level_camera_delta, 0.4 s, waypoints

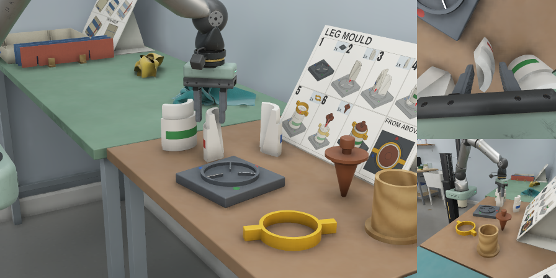R 0 414 1323, 0 100 0, -98 0 22, 43. Camera 510, 0 33 94, 100 1 0

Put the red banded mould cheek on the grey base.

R500500500500500499457
